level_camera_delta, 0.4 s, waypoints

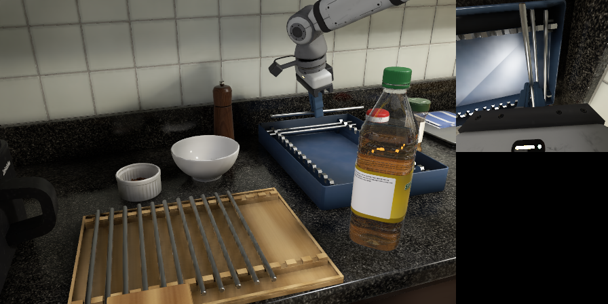R 217 289 940, 21 95 23, -23 -18 96, 7. Base. Camera 1294, -1 39 92, 100 3 0

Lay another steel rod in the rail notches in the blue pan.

R501545499500499500493
